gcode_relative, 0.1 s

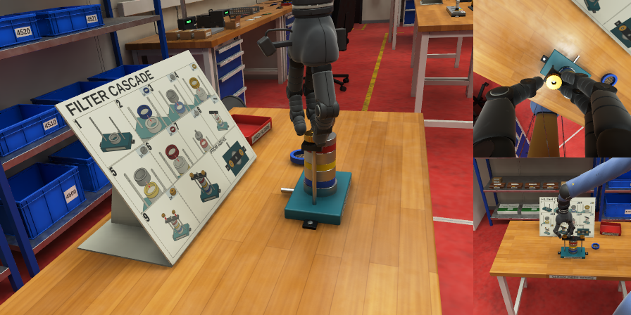R 831 -32 1013, -1 0 -100, -1 -100 0, 33, tips 0 -28 177, 15 27 178, -15 28 178. Base. Camera 1040 574 1254, -11 -90 -41, -98 16 -9

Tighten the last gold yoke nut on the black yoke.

G91 G1 X-1.1 Y0.1 Z0.6 A-0.2 B0.4 C10.7 S32.6
